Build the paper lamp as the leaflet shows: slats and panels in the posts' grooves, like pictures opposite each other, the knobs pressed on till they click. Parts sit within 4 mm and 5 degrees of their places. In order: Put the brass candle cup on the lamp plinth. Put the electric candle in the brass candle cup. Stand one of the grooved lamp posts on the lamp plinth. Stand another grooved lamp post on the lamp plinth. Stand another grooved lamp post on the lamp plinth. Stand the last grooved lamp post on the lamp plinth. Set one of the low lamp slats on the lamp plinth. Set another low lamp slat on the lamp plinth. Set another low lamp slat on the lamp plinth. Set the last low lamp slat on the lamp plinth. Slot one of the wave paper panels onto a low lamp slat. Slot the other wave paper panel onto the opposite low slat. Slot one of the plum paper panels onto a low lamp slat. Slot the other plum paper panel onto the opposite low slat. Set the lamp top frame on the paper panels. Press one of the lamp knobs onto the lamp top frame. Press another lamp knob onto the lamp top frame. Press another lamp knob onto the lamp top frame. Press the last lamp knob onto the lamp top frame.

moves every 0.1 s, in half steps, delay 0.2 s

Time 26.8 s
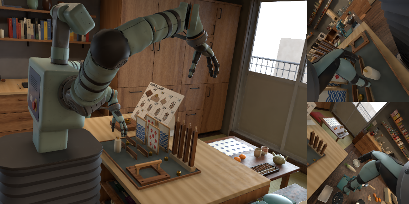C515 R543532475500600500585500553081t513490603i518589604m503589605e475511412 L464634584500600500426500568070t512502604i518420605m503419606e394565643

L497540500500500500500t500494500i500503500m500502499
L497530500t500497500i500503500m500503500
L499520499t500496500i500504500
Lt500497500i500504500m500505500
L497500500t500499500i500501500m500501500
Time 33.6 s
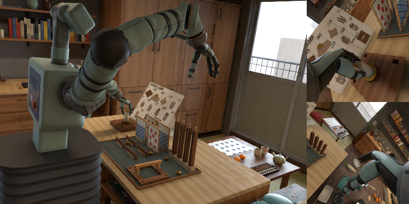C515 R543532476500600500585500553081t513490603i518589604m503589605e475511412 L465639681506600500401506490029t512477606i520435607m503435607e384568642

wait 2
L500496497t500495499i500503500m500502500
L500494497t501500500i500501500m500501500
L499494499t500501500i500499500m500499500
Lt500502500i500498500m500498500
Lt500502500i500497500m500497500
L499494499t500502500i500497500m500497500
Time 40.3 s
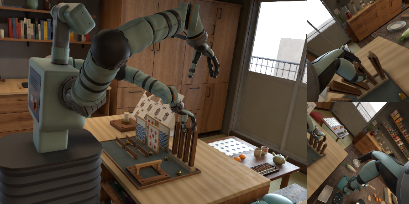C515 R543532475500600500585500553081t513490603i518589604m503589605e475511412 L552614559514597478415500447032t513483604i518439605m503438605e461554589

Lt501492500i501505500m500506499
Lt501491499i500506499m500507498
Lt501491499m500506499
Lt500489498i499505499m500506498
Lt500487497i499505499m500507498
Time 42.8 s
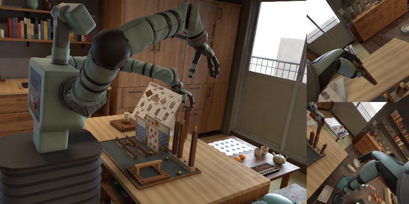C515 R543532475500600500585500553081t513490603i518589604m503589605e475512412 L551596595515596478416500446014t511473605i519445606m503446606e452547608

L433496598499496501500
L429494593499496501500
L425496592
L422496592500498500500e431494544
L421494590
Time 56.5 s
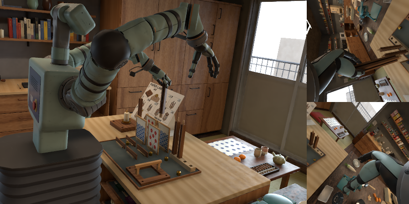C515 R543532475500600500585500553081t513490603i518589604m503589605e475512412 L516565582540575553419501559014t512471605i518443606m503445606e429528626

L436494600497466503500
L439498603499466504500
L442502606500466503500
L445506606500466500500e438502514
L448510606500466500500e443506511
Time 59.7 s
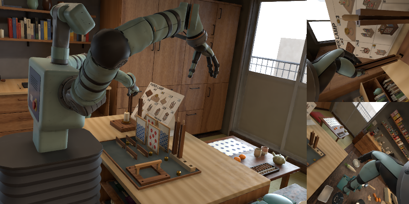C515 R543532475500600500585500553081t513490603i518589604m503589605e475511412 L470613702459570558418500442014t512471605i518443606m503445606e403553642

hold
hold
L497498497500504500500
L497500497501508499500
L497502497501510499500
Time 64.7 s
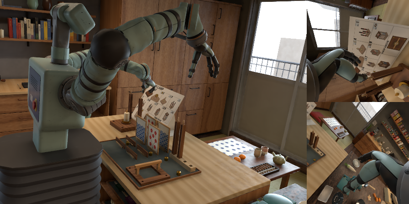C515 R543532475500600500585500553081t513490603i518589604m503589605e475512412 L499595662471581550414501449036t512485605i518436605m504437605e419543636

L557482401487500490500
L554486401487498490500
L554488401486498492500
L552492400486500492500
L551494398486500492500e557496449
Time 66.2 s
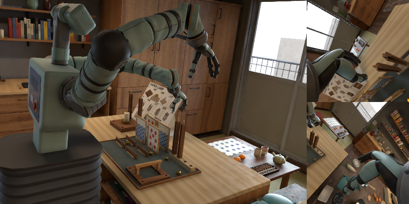C515 R543532475500600500585500553081t513490603i518589604m503589605e475512412 L540597580486596522415500447036t512485605i518436605m504437605e460547592

L497510500
L496502501
hold
L496498499
hold
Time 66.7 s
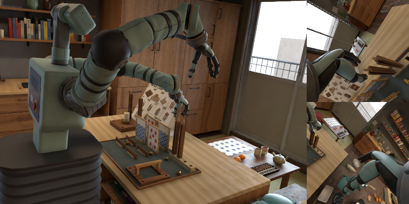C515 R543532475500600500585500553081t513490603i518589604m503589605e475512412 L541601578486596522415500447036t512485605i518436605m504437605e460549590

hold
hold
hold
L496496504
hold
hold
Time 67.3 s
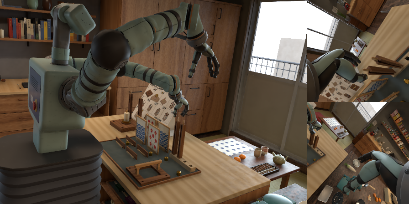C515 R543532475500600500585500553081t513490603i518589604m503589605e475512412 L540601578486596523415500447036t512485605i518436605m504437605e460549591

hold
L494516500t500498500i500501500m500501500
L494536500t501492499i500505499m500503499
L497546500497500500500t500497500i500501500m500501500
L497544500t501492498i500505499m500503499
L496534501t500502500i500499500m500499500
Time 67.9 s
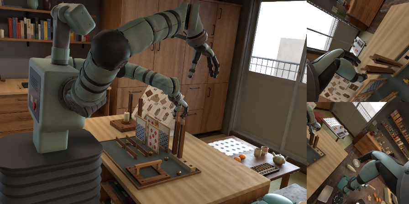C515 R543532475500600500585500553081t513490603i518589604m503589605e475512412 L540605578486596523415500447033t513483604i518438605m504438605e460551591

L496522499
L496512499i500498501m500499501e503502492
Le501498493
hold
L496496501
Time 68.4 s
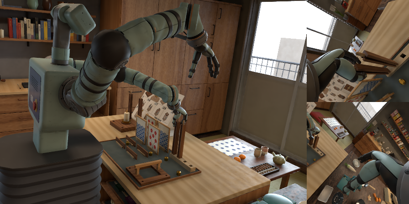C515 R543532475500600500585500553081t513490603i518589604m503589605e475512412 L540614578486597521415500447031t513482604i518439605m504438605e460556590

Lt501495501i500505500m500506500
Lt500493501i501505501
Lt500493500i501505500m500506499
Lt500491499i500506499m500507498
Lt501490499i500507499m500507498
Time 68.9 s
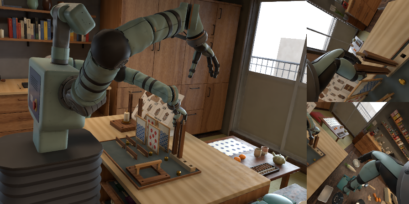C515 R543532475500600500585500553081t513490603i518589604m503589605e475511412 L540614578486597521415500447025t513479605i518441606m504442606e460556590

Lt501491499
Lt500489498i500506499m499506498
Lt500487497i500507498m499507498
Lt499486497
Li499507498
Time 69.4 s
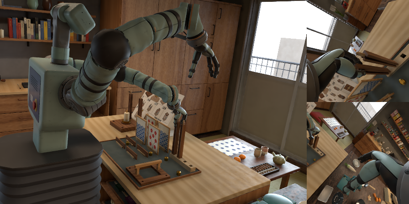C515 R543532475500600500585500553081t513490603i518589604m503589605e475511412 L540614578486597521415500447015t513474605i519446606m503447605e460556590

Lt499486496
hold
hold
L497484500
L497468500
L496452501
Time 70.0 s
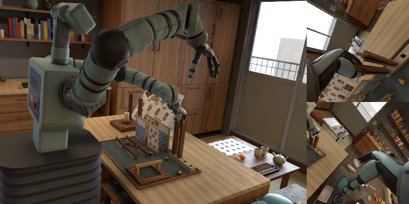C515 R543532475500600500585500553081t513490603i518589604m503589605e475511412 L540614578486597521415500447014t512474606i518446606m502447605e460555590

L496434501500502500500
L492408506500506500500
L483388508499514499500
L469384517497524497500
L455390528496534499500
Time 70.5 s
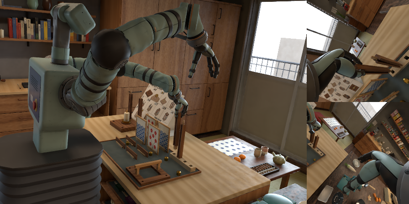C515 R543532475500600500585500553081t513490603i518589604m503589605e475511412 L540599578487597522414500449014t511474606i518446606m502447605e459548593

L438402540494538500500e433450586
L422420549494538500500
L411442558496540501500
L404462565496540501500
L401478571496540501500
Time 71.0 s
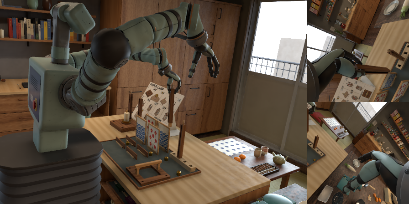C515 R543532475500600500585500553081t513490603i518589604m503589605e475511411 L527572587496598521403501477014t511474606i518446606m502447605e444533615

L400494575499540501500
L400508578499542501500
L402516578500542503500
L405524581500540503500
L409530582500540503500
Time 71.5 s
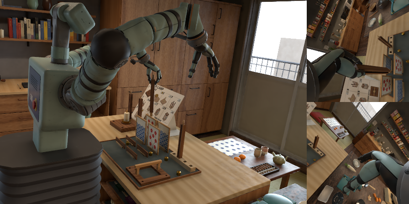C515 R543532475500600500585500553081t513490603i518589604m503589605e475511411 L502568607504598520401501516014t511474606i518446606m502447605e413539638

L414536583501542501500
L418540585501542501500
L424546588501542499500
L429550588501540499500
L436556586503540500500
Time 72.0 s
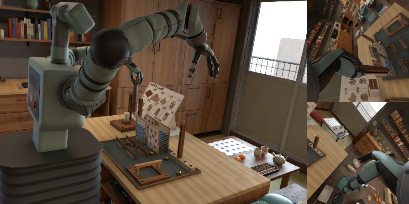C515 R543532475500600500585500553081t513490603i518589604m503589605e475511411 L479577630512598518415500553014t511474606i518446606m502447605e384546643

L445562583504538499500
L458566574503528497500
L469566559501516499500
L480562540503508500500
L489554520
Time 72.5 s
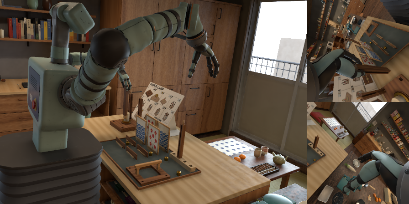C515 R543532475500600500585500553081t513490603i518589604m503589605e475511411 L465593653521597515439501579014t511474606i518446606m502447605e376554643

L494540508501500501500
L497526500
L499512499
L499504499
hold
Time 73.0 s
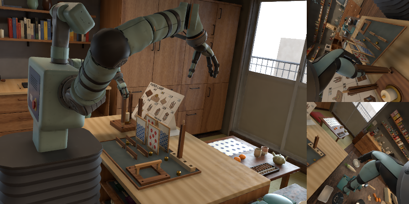C515 R543532476500600500585500553081t513490603i518589604m503589605e475511411 L462606660521597515442500581014t511474606i518446606m502447605e376561643

L499498499
hold
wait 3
L500496497
L501496496
hold
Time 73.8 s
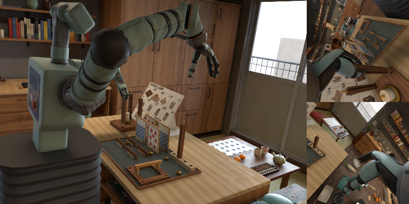C515 R543532475500600500585500553081t513490603i518589604m503589605e475511411 L462607660521597515442500581014t511474606i518446606m502447605e377561643

hold
hold
L497500497503504500500
L497502497504506501500
L497502497504508501500
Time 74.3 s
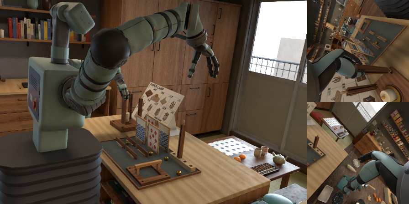C515 R543532475500600500585500553081t513490603i518589604m503589605e475511411 L462607659521597515442500581014t511474606i518446606m502447605e377561643

L497500497503506500500
L496500499501504501500
hold
L499496499
hold
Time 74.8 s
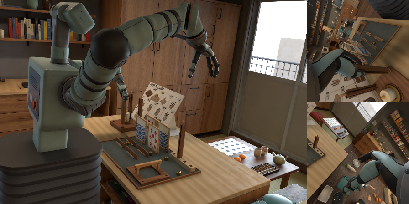C515 R543532475500600500585500553081t513490603i518589604m503589605e475511411 L462608659521596516447497585014t511474606i518446606m502447605e377562643

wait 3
L500498500
L500500500
L500500497
L500502497
L499506499
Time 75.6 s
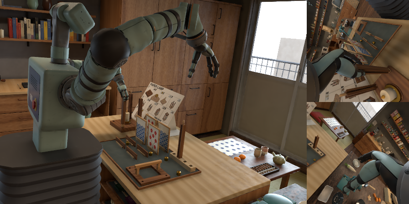C515 R543532475500600500585500553081t513490603i518589604m503589605e475511411 L462609659521596516447497584014t511474606i518446606m502447605e378562643

L499510499
L499512499
L497514497501500499500
L496512499
L496508499
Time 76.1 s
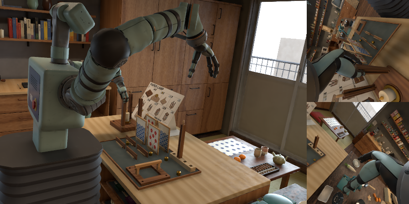C515 R543532475500600500585500553081t513490603i518589604m503589605e475511411 L462612659521596517447497585014t511474606i518446606m502447605e378564643

L499504499
L500502497
L499500499
hold
hold
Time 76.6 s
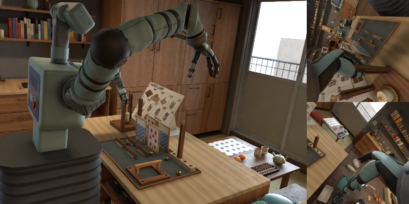C515 R543532475500600500585500553081t513490603i518589604m503589605e475511411 L462615659521596517447497584014t511474606i518446606m502447605e378565642

Le503494503
Le500478503
Le504464504
Le506460503
Le508462503
Le511464503
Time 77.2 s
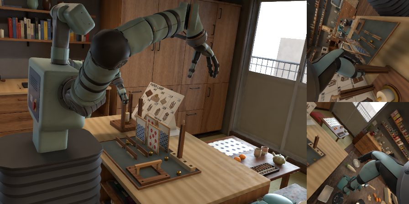C515 R543532475500600500585500553081t513490603i518589604m503589605e475512412 L462615659521596517447497584014t511474606i518446606m502447605e378561643

Le508464500
Le513470501
hold
hold
hold
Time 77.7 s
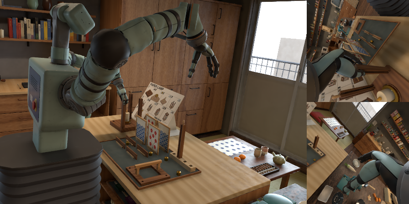C515 R543532475500600500585500553081t513490603i518589604m503589605e475512412 L462615659521596517447497584014t511474606i518446606m502447605e380551643

L499496499t500490497i500505499m501505498
Lt500496499i500502499m500502499
L499494499t500501500i500499500m500499500
Lt500501500i500498500
Lt500501500i500498500m500498500
L499494499t500502500i500497500m500497500
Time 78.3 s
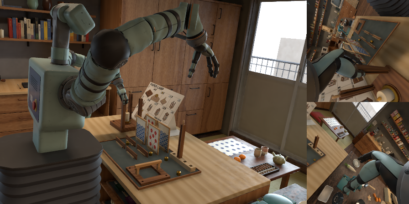C515 R543532475500600500585500553081t513490603i518589604m503589605e475512412 L462614659521596517447497584016t511475606i519446606m502446605e380550643

L499480499t500506499i500495500m500494500
L499466499t501509499i500492500m501491500
L497456497t501507499i499495500m501495500
L500452497t501503500i499499500
L508456492t501500500
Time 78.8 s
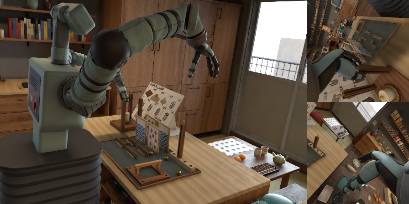C515 R543532476500600500585500553081t513490603i518589604m503589605e475512412 L462611659521596517447497584028t511480605i519440606m502440606e380549643

L520464483m501501500
L534468472
L548468458
L561468442e541488501
L569472431e551490503
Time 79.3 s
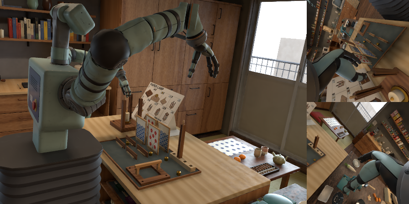C515 R542532475500600500585500553081t513490603i518589604m503589605e475512412 L467600656521596517447497585032t513483605i518439606m503438605e381545643

L568474427e551492500
L561478431499500499500e547494499
L550478439e541494496
L540478449e535492496
L528482460
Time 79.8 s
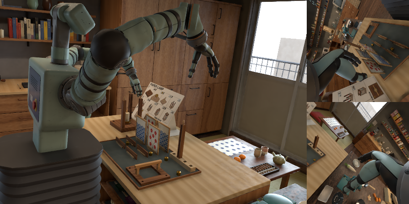C515 R543532475500600500585500553081t513490603i518589604m503589605e475512412 L484593638521596517447497584032t513483605i518439606m504439605e393543642

L520484469
L509490483
hold
L497498500
hold
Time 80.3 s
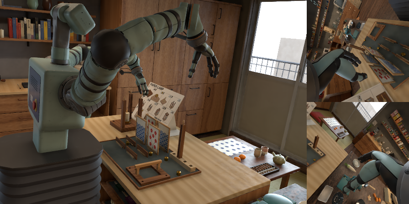C515 R543532475500600500585500553081t513490603i518589604m503589605e475512412 L492590627521596517447497584032t513483605i518439606m504439605e400541641

hold
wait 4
R497502500e500500503 L497502500e501514501
R500516500e501514504 L499516501e501546507
R500532500e503532506 L499534501e503576511
R499544501499500501500e501544504 L500546500e504588513
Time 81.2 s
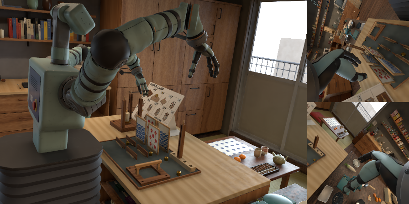C515 R543533475500600500585500553081t513490603i518589604m503589605e475513412 L491590628521596517447497585032t513483605i518439606m504439605e400545642

R499552501e500546503 L500552500e504588510
R500550500e497542503 L500550500e504580510
R497540497e496540504 L499542499500500500500e506568508
R494534497e496540504 L496536499e506562508
R494534497e497540506 L494534497e503562508
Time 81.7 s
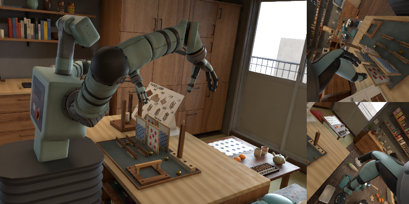C515 R544546476499600500585501553081t513490603i518589604m503589605e475522412 L492604628521596516447497585032t513483605i518439606m504439605e400564645

R494528497e494538506 L496526499e506558508
R494516497501500499500e494532508 L497514500e506548508
R494502497 L499500499e504528504
L497494497
R496494496
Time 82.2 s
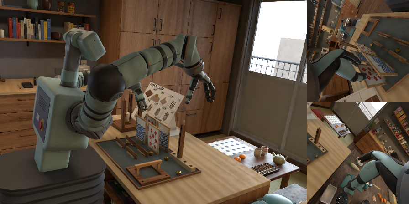C515 R543555476500600500585500553081t513490603i518589604m503589605e473533414 L492612628521596517447497584032t513483605i518439606m504439605e401580647

R496498496
hold
Le500494500
Le497474500
Le496456499
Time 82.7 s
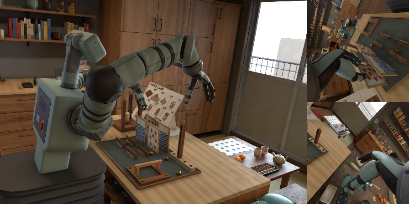C515 R542554475500600501585499553081t513490603i518589604m503589605e472533414 L491612628521596517447497585032t513483605i518439606m504439605e401581647

Le494450497
L496496499501500499500e497456497
Le501458496
L500498500e504468496
Le503482497
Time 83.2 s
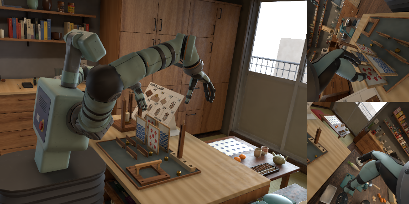C515 R542554475500600500585499553081t513490603i518589604m503589605e472533414 L491612628521596517447497585032t513483605i518439606m504439605e399570647

hold
hold
L511488486
L528480469
L550472451499500501500
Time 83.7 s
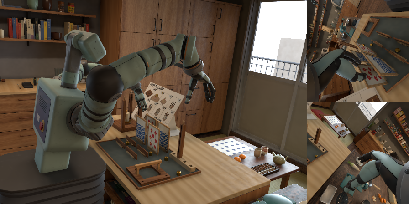C515 R543554475500600500585500553081t513490603i518589604m503589605e472533414 L491612628521596517447497585032t513483605i518439606m504439605e399565646

L565466435
L574464424497500503500e586482479
L575462419494500503500e592478470
L575462419496500501500e593482463
L575464419497500500500e588484458
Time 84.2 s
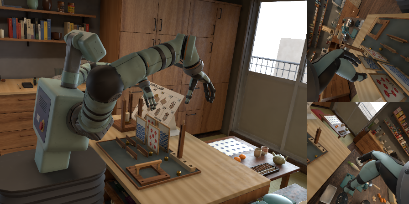C515 R543554475500600500585500553081t513490603i518589604m503589605e472533414 L506605613519597516447497585032t513483605i518439606m504439605e416562642

L575464419497500497500e586484451
L575466417499500496500
L574474418500500494500
L571482421501500493500
L564492428501500493500
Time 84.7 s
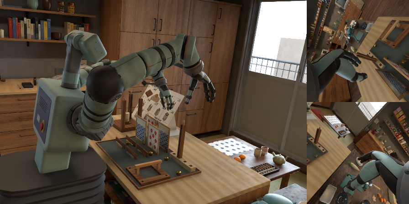C515 R543554475500600500585500553081t513490603i518589604m503589605e472533414 L527595590518597513447499585032t513483605i518439606m504439605e440557629

L554506438
L541518453e544510451
L530526467
L516524484
L503518497
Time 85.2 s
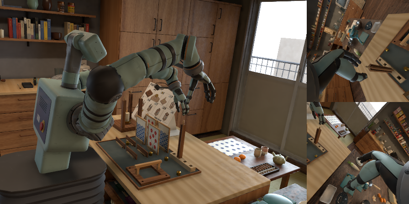C515 R543554475500600500585500553081t513490603i518589604m503589605e472533414 L543596570521597513447500585032t513483605i518439606m504439605e456558612

L497512500
L496506501
hold
R497498500
hold
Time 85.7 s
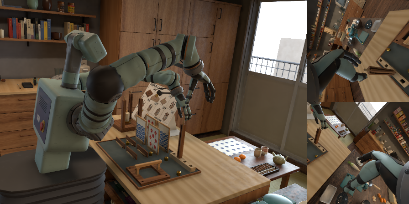C515 R543554475500600500585500553081t513490603i518589604m503589605e472533414 L545601568522597513447500585032t513483605i518439606m504439605e458561610

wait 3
L496496501
hold
hold
L496516501501498499500
L496536501
L496544501
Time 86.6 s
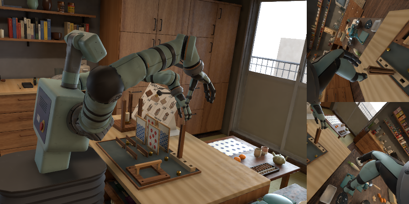C515 R543554475500600500585500553081t513490603i518589604m503589605e472533414 L545603568522597514447500585032t513483605i518439606m504439605e457561610

L497544500
L497536500
L497524500
L497512500
hold
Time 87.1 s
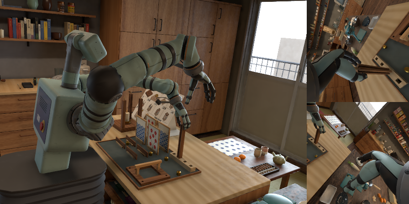C515 R543554475500600500585500553081t513490603i518589604m503589605e472533414 L545613568522597514446500584032t513483605i518439606m504439605e458566611

L496496501
hold
Lt501492500i500506500m500506500
Lt500491500i501506500
Lt500491500i501506500m500506499
Lt501490499i501506499m500507498
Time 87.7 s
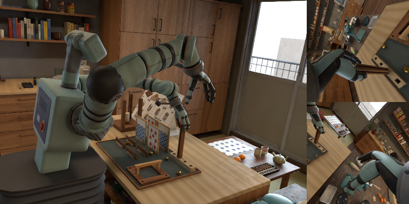C515 R543554475500600500585500553081t513490603i518589604m503589605e472533414 L545614569522597514446500584026t513480605i518441606m504441606e458568612

Lt501490499i500507499m500507499
Lt501487497i500507498m500507498
Lt500487497i499508498m499507498
Lt499486497m499507497
Lm500507497
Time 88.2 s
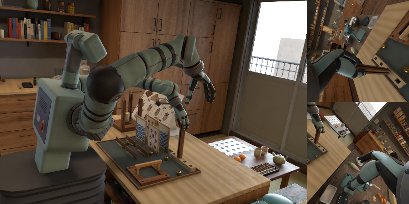C515 R543554475500600500585500553081t513490603i518589604m503589605e472533414 L545614569522597514446500584015t513474606i519446606m503447605e458567612

hold
hold
L497482500
L497466500
L497450500e499474493
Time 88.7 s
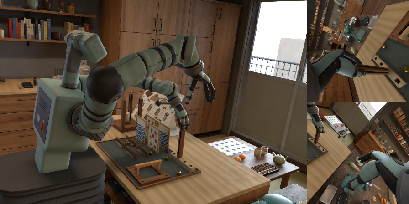C515 R543554475500600500585500553081t513490603i518589604m503589605e472533414 L545614569522597514446500584014t512474606i518446606m503447605e458567612

L492440500e496468496
L473436504e483462511
L453440507
L438460503
L432482497
